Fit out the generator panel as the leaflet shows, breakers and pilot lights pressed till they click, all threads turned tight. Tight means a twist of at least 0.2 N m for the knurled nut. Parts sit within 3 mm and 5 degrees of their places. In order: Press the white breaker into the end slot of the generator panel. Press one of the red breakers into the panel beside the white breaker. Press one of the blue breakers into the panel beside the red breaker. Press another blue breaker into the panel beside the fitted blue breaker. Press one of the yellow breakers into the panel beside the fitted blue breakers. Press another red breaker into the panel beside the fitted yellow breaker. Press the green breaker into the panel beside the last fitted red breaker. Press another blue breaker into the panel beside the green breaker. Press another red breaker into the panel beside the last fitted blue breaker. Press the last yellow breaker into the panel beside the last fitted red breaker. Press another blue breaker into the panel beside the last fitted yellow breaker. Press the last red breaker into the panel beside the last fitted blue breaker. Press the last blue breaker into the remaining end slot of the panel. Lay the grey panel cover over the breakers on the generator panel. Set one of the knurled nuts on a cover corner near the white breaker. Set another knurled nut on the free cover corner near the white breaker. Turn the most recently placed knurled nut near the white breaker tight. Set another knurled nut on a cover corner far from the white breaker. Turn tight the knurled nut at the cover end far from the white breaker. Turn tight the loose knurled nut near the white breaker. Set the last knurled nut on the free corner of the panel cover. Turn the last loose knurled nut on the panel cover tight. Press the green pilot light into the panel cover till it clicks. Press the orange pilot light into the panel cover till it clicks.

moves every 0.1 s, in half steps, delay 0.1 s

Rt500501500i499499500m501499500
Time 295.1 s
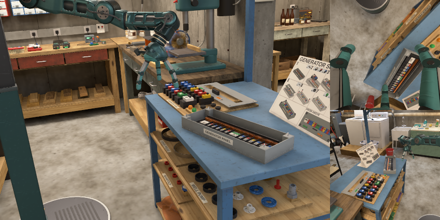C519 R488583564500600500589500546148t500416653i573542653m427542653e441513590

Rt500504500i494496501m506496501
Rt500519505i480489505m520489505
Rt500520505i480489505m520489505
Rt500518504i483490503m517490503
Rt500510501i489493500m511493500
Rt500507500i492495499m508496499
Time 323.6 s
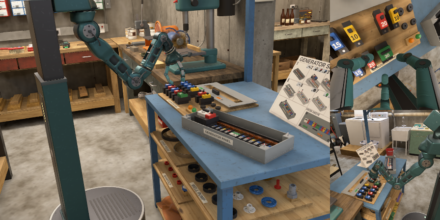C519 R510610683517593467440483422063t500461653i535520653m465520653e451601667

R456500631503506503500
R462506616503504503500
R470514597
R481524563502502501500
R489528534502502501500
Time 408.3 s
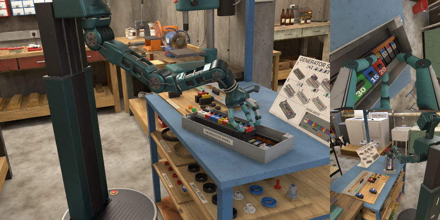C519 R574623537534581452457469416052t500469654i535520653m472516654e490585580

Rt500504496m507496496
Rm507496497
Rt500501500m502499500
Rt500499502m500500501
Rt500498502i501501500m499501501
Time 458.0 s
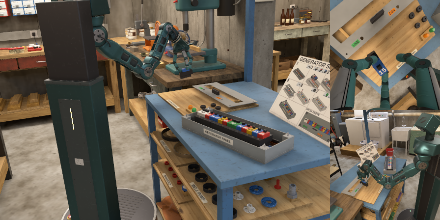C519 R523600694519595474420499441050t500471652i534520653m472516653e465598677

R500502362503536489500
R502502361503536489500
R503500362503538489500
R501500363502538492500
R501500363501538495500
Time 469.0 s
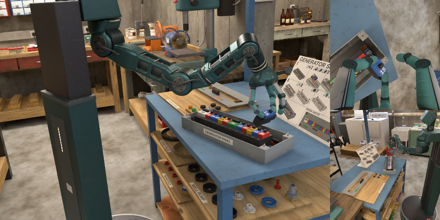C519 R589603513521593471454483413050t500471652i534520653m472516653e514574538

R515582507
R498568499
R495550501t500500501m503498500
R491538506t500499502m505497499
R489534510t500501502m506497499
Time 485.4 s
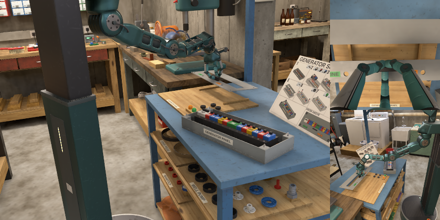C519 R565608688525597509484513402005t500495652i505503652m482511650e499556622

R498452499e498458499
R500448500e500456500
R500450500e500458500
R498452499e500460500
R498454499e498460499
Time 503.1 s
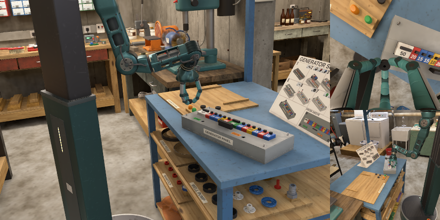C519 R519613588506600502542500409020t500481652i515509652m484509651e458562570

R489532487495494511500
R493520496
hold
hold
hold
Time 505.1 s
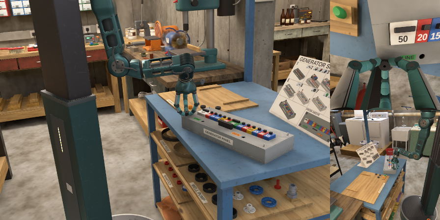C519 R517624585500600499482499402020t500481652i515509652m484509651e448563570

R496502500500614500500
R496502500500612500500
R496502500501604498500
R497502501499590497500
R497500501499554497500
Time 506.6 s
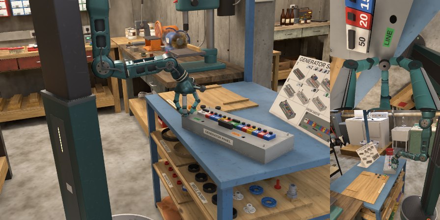C519 R516624586500600500407500464031t500474650i519511651m481511650e435563568

Rt500498502i507504501m494504501
Rt500500502i505503502m496503502
Rm498501502
Ri500500501
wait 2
R498476499t500501500i499499500m501499500
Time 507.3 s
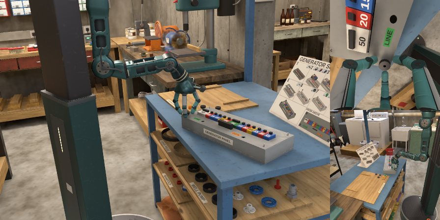C519 R516624586500600500407500464041t500471652i525515652m475515652e435563568

R501454505500498500500t500503499i495497498m505497498
R518448539500482500500t500501500i499500500m501499500
R537458581499464502500t500503499i495497498m505497498
R550480610499444502500t500499501i502501501m498501501
R554504622500432500500m498501501
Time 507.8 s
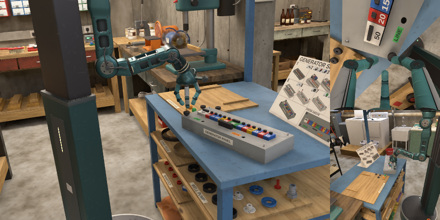C519 R521614596500600500414500449034t500474651i521512651m479512651e445564571

R558516624502426501500
R558518624502424501500
R554518622503426499500
R550524617503434499500
R541540593503450499500
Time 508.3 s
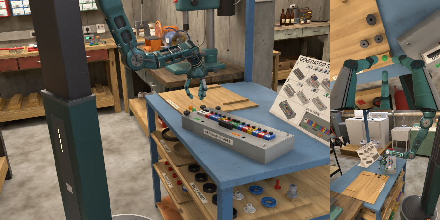C519 R535618628500600499463499407039t500472652i524514652m476514652e472556585

R530552563503468499500
R515552530503484499500
R505540508
R499524497
hold
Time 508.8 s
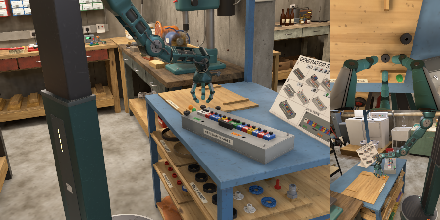C519 R540629640500600499483499401039t500472652i524514652m476514652e483549593

hold
hold
R502510501
R503520499
R503526499
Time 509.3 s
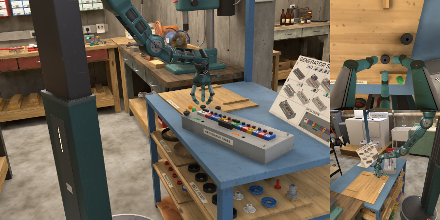C519 R540631640500600500483500401039t500472652i524514652m476514652e484549593

R500526500
R500520500
R500512500
R500506500
hold
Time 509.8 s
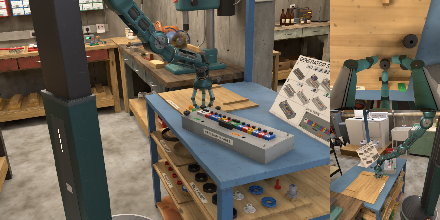C519 R541636640500600500483500401039t500472652i524514652m476514652e487546595

hold
hold
Rt500505500i496497500m504498500
hold
Rt500505500i495497500m504498500
Rt500505500i495497500m504498500
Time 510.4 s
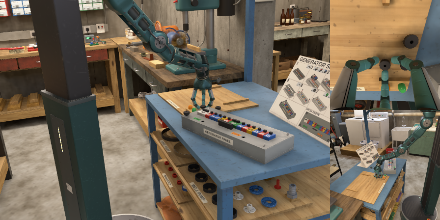C519 R541636640500600500483500401031t500477652i521512653m479512652e487546595

Rt500505500i495497500m504498500
Rt500505500i495497500m504498500
Rt500501499i498499499m501499499
Rt500507497i491495495m509495496
Rt500513493i483490490m516491491
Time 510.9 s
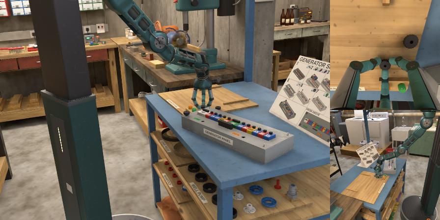C519 R541636640500600500483500401024t500480653i517510653m481511653e487546595

Rt500516492i480488488m520488488
hold
hold
R500476500
R500446500
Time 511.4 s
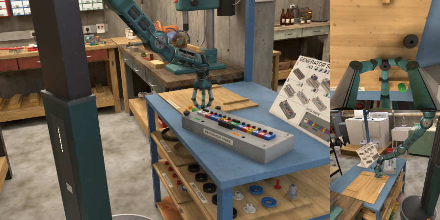C519 R541636640500600500483500401021t500482652i516509652m482510652e486547594

R499412497500498500500
R500388493500494500500
R505402454499468502500
R509436409499436502500
R512470385499416502500
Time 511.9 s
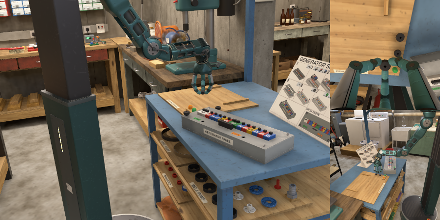C519 R541613634501600500498500400021t500482652i516509652m483510652e482552587

R513492386499410502500
R511514397499418502500
R508528414501434503500
R503536445499460502500
R500536477499482502500
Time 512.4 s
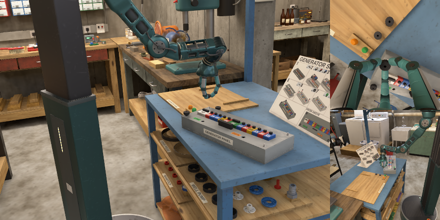C519 R544615608500600501561500421021t500482652i516509652m483510652e491547580

R500524493
hold
hold
R500500500
R499500502500498500500
hold
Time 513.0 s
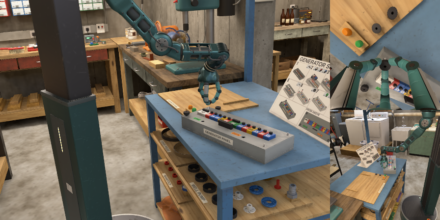C519 R544619606500600500565500424021t500482652i516509652m483510652e492546580

hold
R501506498
R501514498
R501518498
R500516500
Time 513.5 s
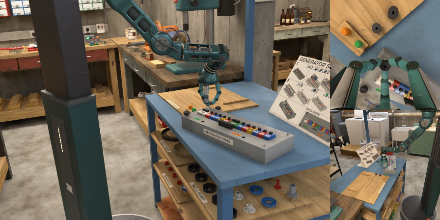C519 R544621606500600500565500424021t500482652i516509652m483510652e493546580

R498514499
R500512500
hold
hold
hold
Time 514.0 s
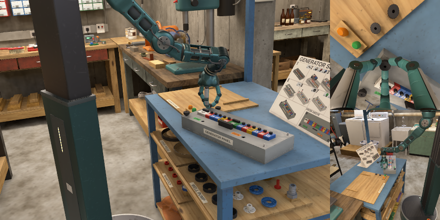C519 R544623606500600500565500424021t500482652i516509652m483510652e494545580

R498504499498518499500
R498504499498538499500
R498502499500572500500
R499504497500602500500
R499504497500618500500
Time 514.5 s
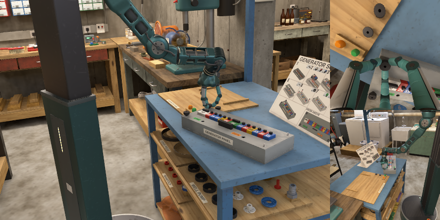C519 R544623606500600499524499403021t500482652i516509652m483510652e485552578

R498502499500620500500
R499502497500622500500i481490489m519488489
R499502497501620498500
R498502499501612498500
R498502499501596498500i481491490m519488489
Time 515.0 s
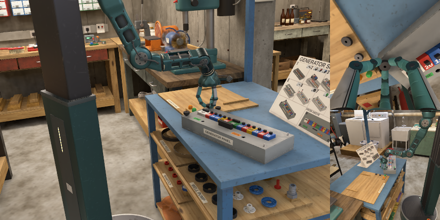C519 R544623606499600500428499431021t500482652i515509652m483510652e469559577

R500502500501560498500i481491490m519488489
Ri481491489m519488489
Ri481491489m519488489
Ri481491489m519488489
Rt500511495i485493492m515491492
R499502502499492502500t500504499i495497498m505497498
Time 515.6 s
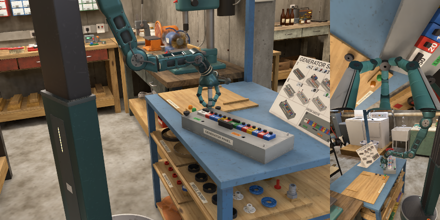C519 R544623606500600500412500452021t500482652i516509652m482510652e466560577

R499502502497480501500t500499500i501500500m499500500
R499502502496460502500t500499500
R497502501493438503500t500498500i501501500m499501500
R497500501492414502500t500498500i502501500m498501500
R500498500493396500500t500497499i503502500
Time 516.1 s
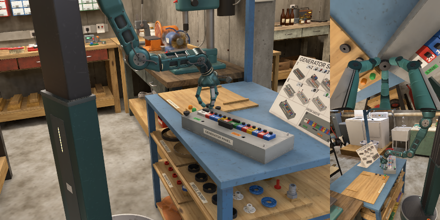C519 R544624606499600495441495420027t500478653i518510652m481511652e470558577

R499498502496388500500i502501500
R500498500497386498500
R500498500497386498500t500499500i502501500
R500498500498386499500t500499501m499501500
R501500498500386500500t500499501
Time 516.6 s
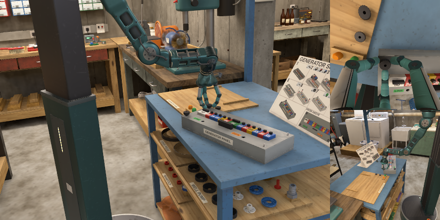C519 R543623606508600494537492408032t500476652i521512652m479512652e482553579

R501500498499388502500
R503498499499388502500
R503498499499388502500
R501498498500386500500
R500500500500386500500
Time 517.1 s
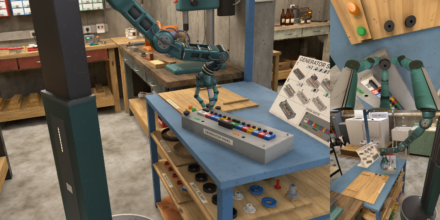C519 R544623605509600503598492483033t500475652i522512652m478512652e496543584

R499500502499386502500
R501498503499386502500
R501498503500386500500
R500500500500388500500
R500502500498388499500
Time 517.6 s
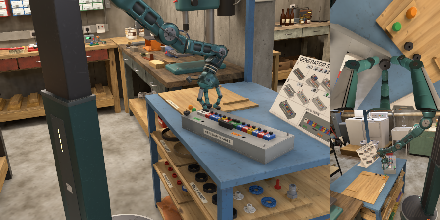C519 R544623606502600509566492575033t500475652i522512652m478512652e498539591

R502500501498386499500
R499500502500386500500
R499500502501388498500
R499500502501388498500
R500500500499388497500
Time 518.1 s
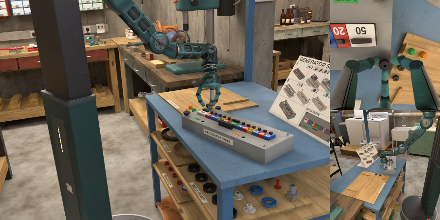C519 R544623606493600507470492595033t500475652i522512652m478512652e485549591

R500500500498388499500
R499502502500386500500
R499502502500386500500
R498500499501390498500
R500500500501396498500
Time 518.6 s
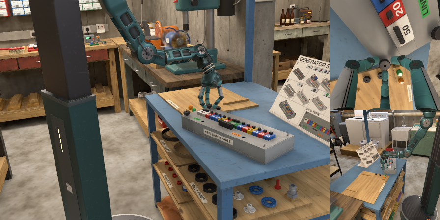C519 R544623606491600497403492525033t500475652i522512652m478512652e473557584

R500500500501410498500
R500500500501446498500
hold
R500500500502496501500
R500500500
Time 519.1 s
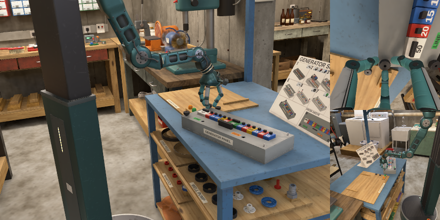C519 R544623606493600494402493482033t500475652i522512652m478512652e469558581

hold
Rt500503500i498499500m501499500
R500500500500502500500t500505500i496498500m503498500
R500502500500506500500t500505500
R500502500500510500500t500505500i496498500m503498500
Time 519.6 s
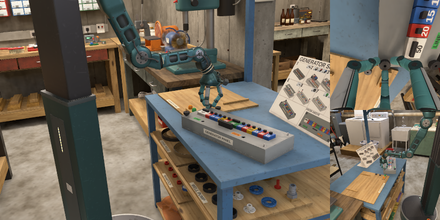C519 R544623606493600495402492484026t500479653i519511652m481511652e470558581

R500500500500516500500t500501500i496498500m503498500
R498500499499534502500i498499500m503498500
R498500499499554502500t500505498i496498498m504498498
R498502499500580500500t500513495i487492493m512493494
R498502499500600500500t500520491i479488487m520488488
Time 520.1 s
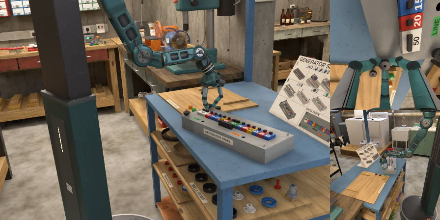C519 R544623606491600498403492523022t500481653i516509652m483510652e472557584

R498500499499612502500t500521489i477487485m522487486
R498500499499614502500
R498500499497616501500i478487486
R497498501499614502500t500519490
R497498501499614502500
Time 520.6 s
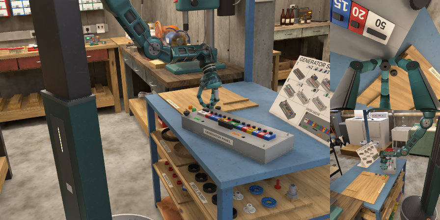C519 R544624606494600506469492595020t500482652i516509652m483510651e484549590

R498500499500614500500
R500498500500614500500
R500498500500614500500
R500498500501614503500
R500498500502614501500
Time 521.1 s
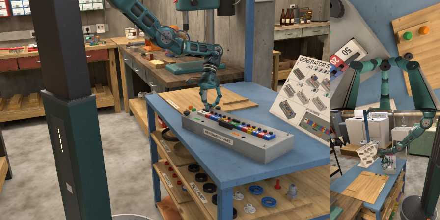C519 R544624606502600509565492576020t500482652i516509652m484510651e497539592

R500498500500614500500
R500498500500614500500
R500500500502614501500
R501500498503616499500
R501498498501616498500
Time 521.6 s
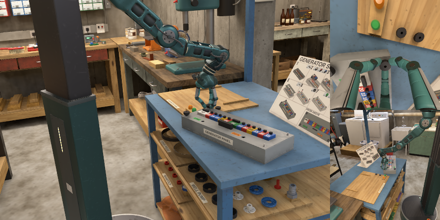C519 R544624606508600503598492484020t500482652i516509652m484509651e497542585

R501498498500614500500
R501500498500614500500
R501500498501614498500
R501498498499614497500
R501500498499614497500
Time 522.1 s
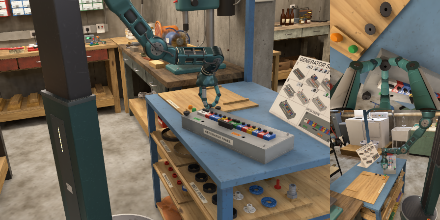C519 R544624606506600494538492408020t500482652i516509652m484509651e484552579

R501500498499616497500
R499498497499616497500
R499500497499616497500
R499500497498612496500
R498498499498606496500
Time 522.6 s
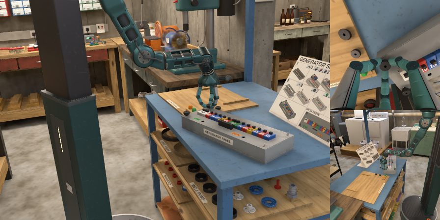C519 R544624606497600492440492420020t500482652i516509652m484509651e472558578

R498500499498592496500
R498500499499556497500
R498498499i478486486m521487487
Ri478486486m520487487
Ri478486486m520487487
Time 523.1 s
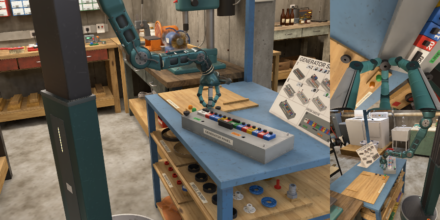C519 R544624606495600494412492453020t500482652i516509652m484509651e469558579

Rt500515493i483489490m516490491
R498498499498490499500t500505498i494496497m506496497
R498498499498478499500t500499500i501500500m499500500
R498498499498458499500t500499500
R498500499498438499500t500499500i501501500m499501500
R498500499498416499500t500499500i501501500m498501500
